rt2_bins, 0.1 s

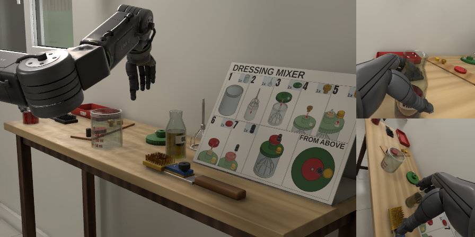R 447 -320 212, 6 6 -100, 70 70 8, 81, tips 13 -10 103, 18 89 104, 3 90 105, -11 90 102, -24 88 86. L 501 371 71, 12 -79 -60, -98 0 -20, 76, tips 13 5 104, 18 -83 105, 3 -84 105, -10 -85 102, -24 -84 88. Base. Camera -256 -1255 394, 65 73 -21, 74 -67 1

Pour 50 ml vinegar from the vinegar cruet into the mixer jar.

0 128 128 128 128 128 128 0 128 128 128 128 128 128 128 128 128 128 128 128 128 128 128 128 128 128 128 128 128 27 128 125 128 128 130 128 128 131 128 128 131 128 128 128 127 128 128 128
